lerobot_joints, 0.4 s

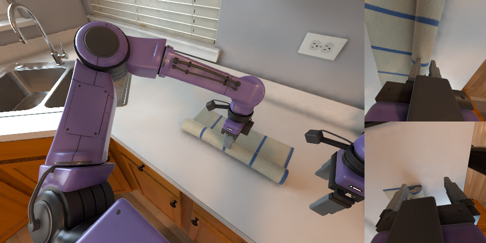R joints 143 33 49 110 104 87 -61, 446 -131 110, 0 0 -100, -100 -1 0, 94. L joints 134 28 48 103 -31 -81 -14, 485 124 63, 0 0 -100, -100 0 0, 25. Torso joints 705. Base. Camera 114 49 509, 56 43 -71, 61 -79 0
{"right_j1.pos": 142.5, "right_j2.pos": 32.7, "right_j3.pos": 49.5, "right_j4.pos": 109.7, "right_j5.pos": 103.8, "right_j6.pos": 87.1, "right_j7.pos": -61.0, "right_grip.pos": 100, "left_j1.pos": 134.0, "left_j2.pos": 28.3, "left_j3.pos": 48.2, "left_j4.pos": 102.6, "left_j5.pos": -30.7, "left_j6.pos": -81.4, "left_j7.pos": -13.6, "left_grip.pos": 27, "t1.pos": 704.7, "forward.pos": 0.0, "left.pos": 0.0, "turn_left.pos": 0.0}

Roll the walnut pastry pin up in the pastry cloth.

{"right_j1.pos": 142.5, "right_j2.pos": 32.7, "right_j3.pos": 49.5, "right_j4.pos": 109.6, "right_j5.pos": 103.8, "right_j6.pos": 87.1, "right_j7.pos": -61.0, "right_grip.pos": 100, "left_j1.pos": 129.5, "left_j2.pos": 24.8, "left_j3.pos": 48.7, "left_j4.pos": 92.3, "left_j5.pos": -29.1, "left_j6.pos": -83.5, "left_j7.pos": -18.0, "left_grip.pos": 27, "t1.pos": 704.5, "forward.pos": 0.1, "left.pos": 0.0, "turn_left.pos": 0.0}
